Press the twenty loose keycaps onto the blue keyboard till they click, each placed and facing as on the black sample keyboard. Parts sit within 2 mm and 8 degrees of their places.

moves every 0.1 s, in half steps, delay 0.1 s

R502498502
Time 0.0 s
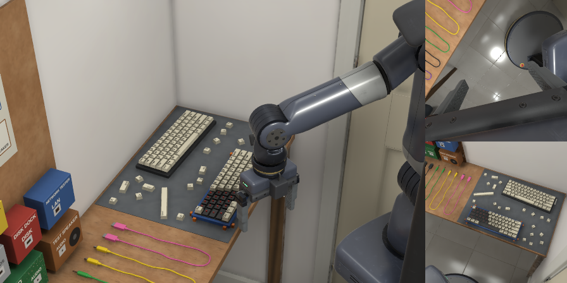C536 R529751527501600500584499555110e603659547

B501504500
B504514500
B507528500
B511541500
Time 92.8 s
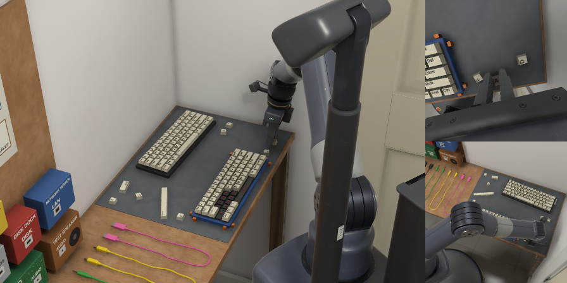C536 R539804668487599505533500594014e558691604

R455460419500502500500
R442468399
R435476388498502500500
R437484387498504500500
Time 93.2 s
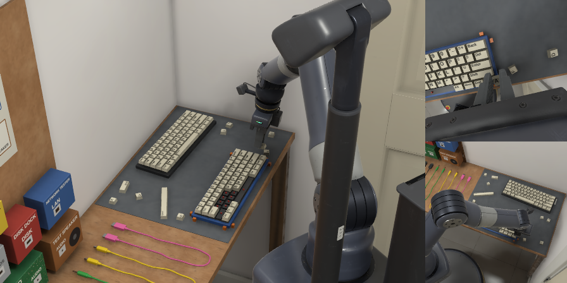C536 R528796649487599505534500594014e554680592

R437492387
R435498388500502500500
R435500388500502500500
R434500386500504500500
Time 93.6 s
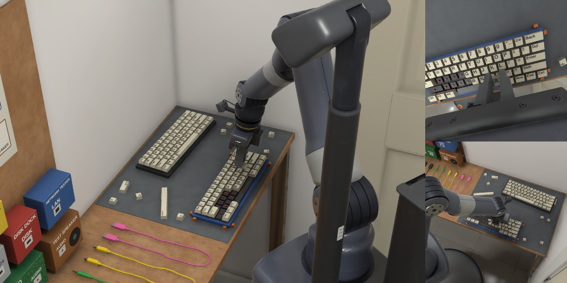C536 R514795625488599505537500593014e548672579

R439502391
R442506399498502502500
R455516423498502502500
R471524449
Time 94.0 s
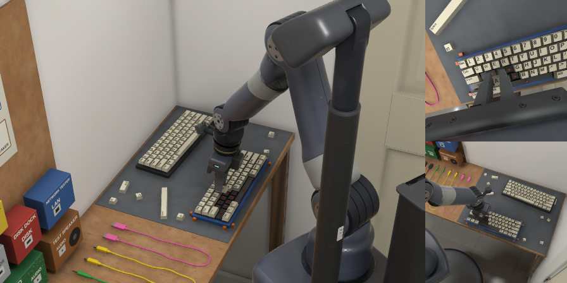C536 R502797602488599506539499592014e541668567

R484520474
R497512492
hold
hold
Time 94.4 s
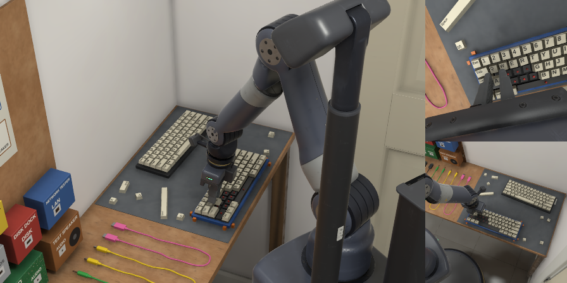C536 R499800597488599505539500592014e537670566

R500500502
hold
hold
R502506500
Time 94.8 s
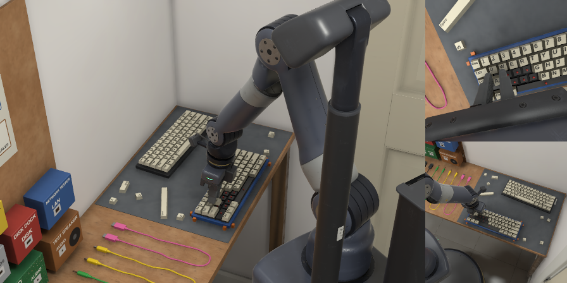C536 R499801598488599505539500592014e537670566

R500514500
R500514500
R502508500
R502504500
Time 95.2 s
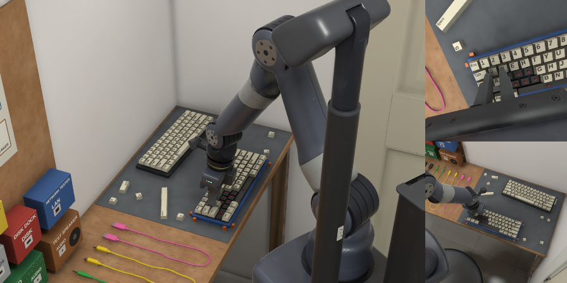C536 R498803598488599505539500592014e535671568

R502502500500500500510
R500500500500500500507
hold
hold
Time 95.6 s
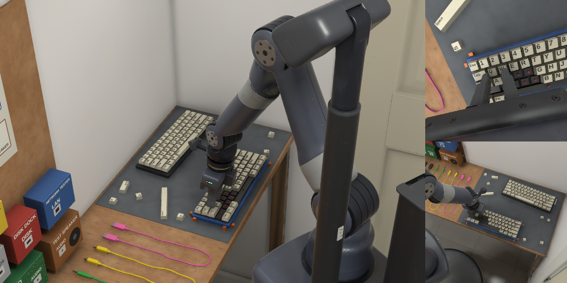C536 R498804598488599505539500592021e535671568

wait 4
R504500501
hold
hold
hold
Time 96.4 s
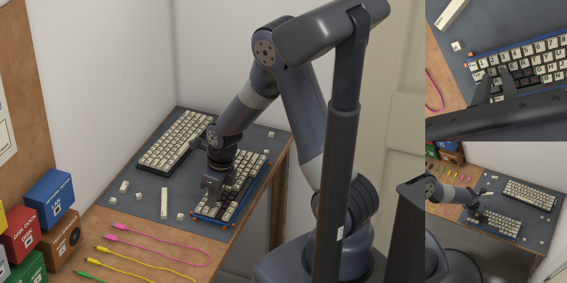C536 R499804598488599505539500592021e535671568

R502494500
R504490499
R502490500
R502494500
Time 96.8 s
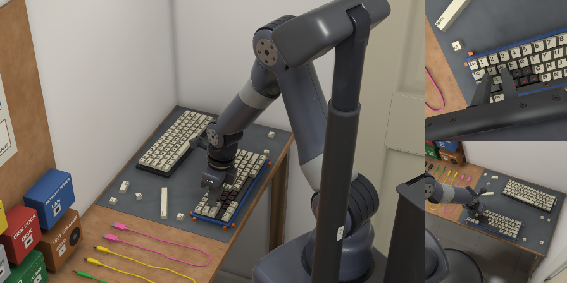C536 R499802598488599505539500592021e536671568

hold
hold
R502500500500500500479
hold
hold
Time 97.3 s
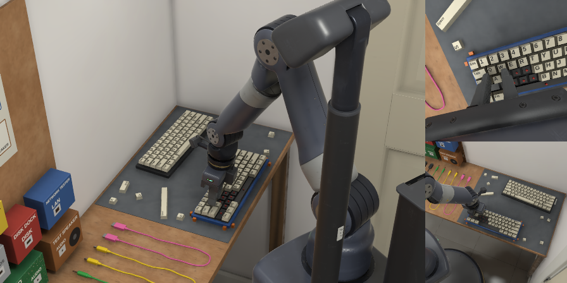C536 R499802598488599505539500592017e536671567

hold
hold
hold
hold
R500506500
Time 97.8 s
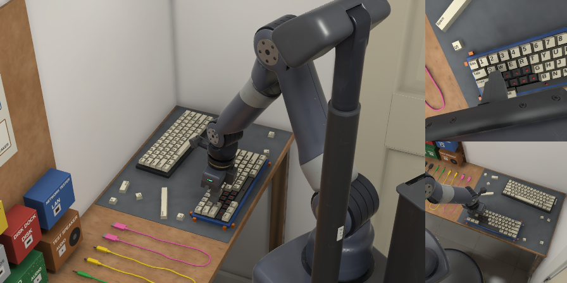C536 R499802598488599505539500592000e536671567

R500512500
R502522500
R502526500
R502526500
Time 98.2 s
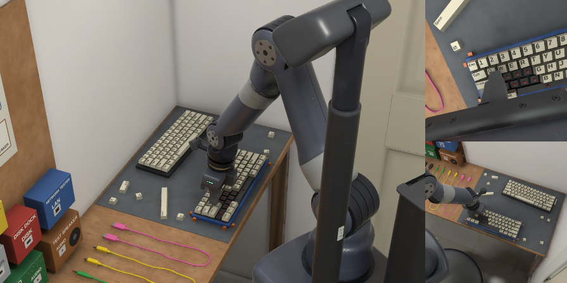C536 R499804598488599506539500592000e535671568

R502526500
hold
hold
R502506500500500500528
R494488497
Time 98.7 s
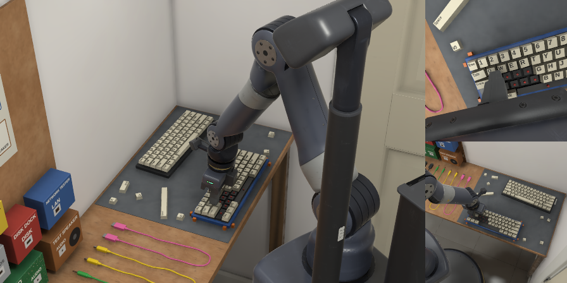C536 R499804598488599506539500592000e535672568

R450486488500496500500
R404488478500492500500
R388496475500490500500
R400500477500492502500
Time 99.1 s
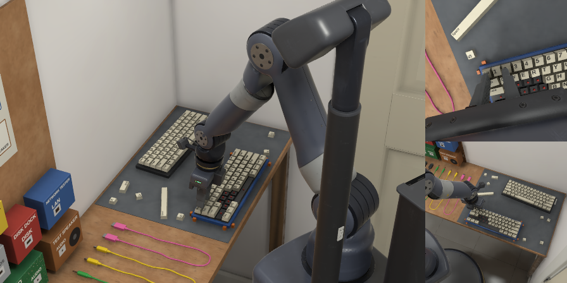C536 R488802596488599505536500593028e531672566

R442514488
R483524496
R502522500
R504514499
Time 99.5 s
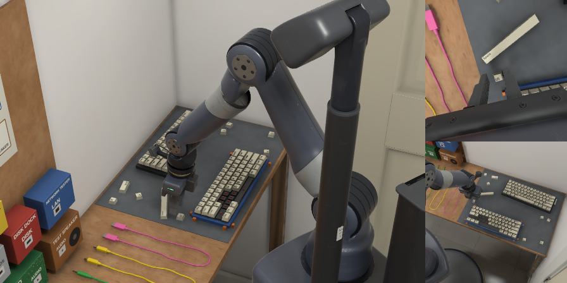C536 R474805593488599505533500594028e522677565

hold
hold
hold
hold
R502510500
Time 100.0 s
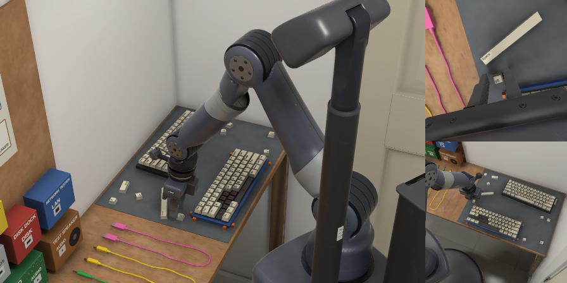C536 R475806592487599505533500594028e521678566

R502518500500500500484
R502514502
hold
R502498500
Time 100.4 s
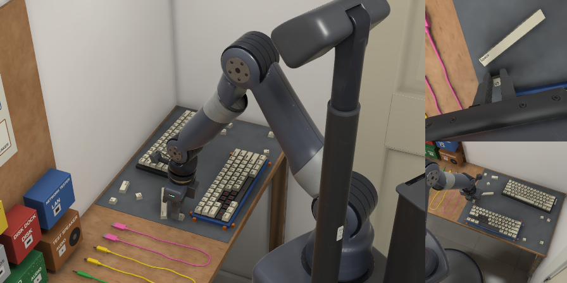C536 R475809593487599505533500594015e520680567

R502498500500500500496
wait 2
R502464500
R504432499500502500500
R513436504500518500500
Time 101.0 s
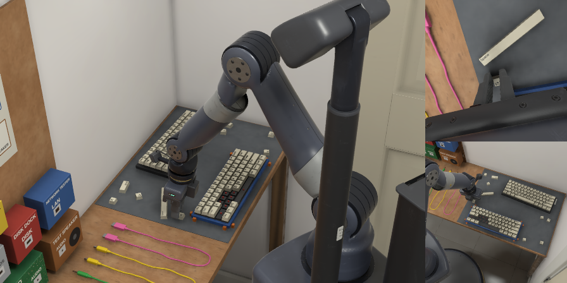C536 R475807593488599505533500594014e521678566

R526462511498538500500
R539482517498564500500
R551494521500582500500
R556500523502588500500
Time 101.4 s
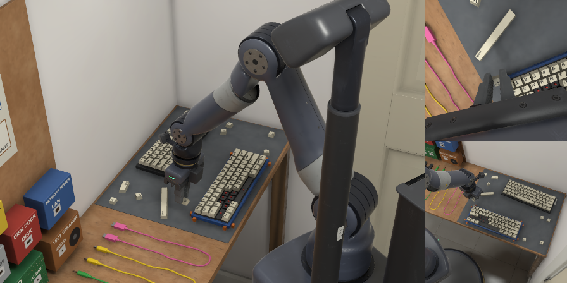C536 R480797595489599507558500581014e529672563

R559500522500592500500
R559498522500590500500
R561498520500590500500
R557500519500588500500
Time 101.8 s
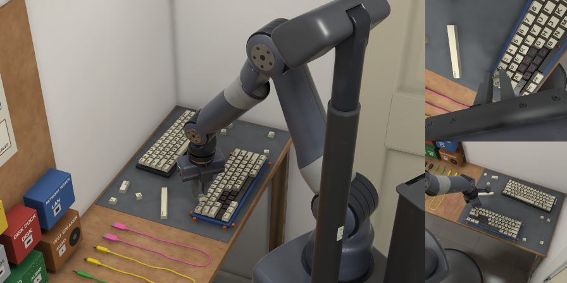C536 R492797600496599513596500527014e533670563

R552502515500582500500
R540508511500562500500
R529516506500542500500
R515518504500522500500
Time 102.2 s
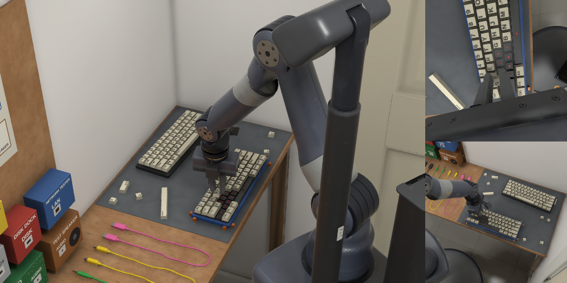C536 R502798603504599513595500470014e535670565

R506512501
hold
hold
R500500500500500500500
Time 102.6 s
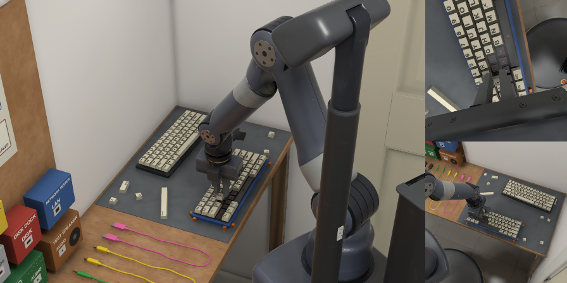C536 R504801604506599512592500461014e534671567

hold
hold
R502508500
R500516500
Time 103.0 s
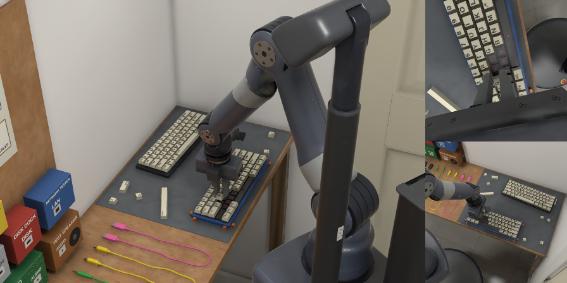C536 R504801604506599513592500460014e534671567

R500514500
R502506500
R502502500
R502502500500500500510
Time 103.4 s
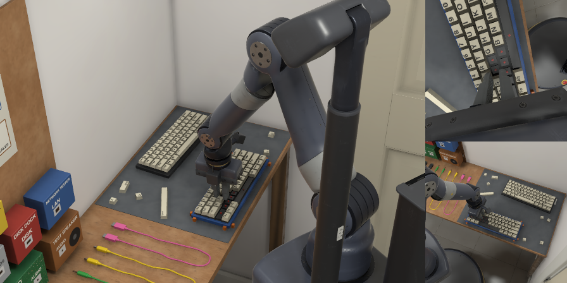C536 R504803604506599512592500461014e532673569

R502500500500500500507
hold
R500500500
hold
hold
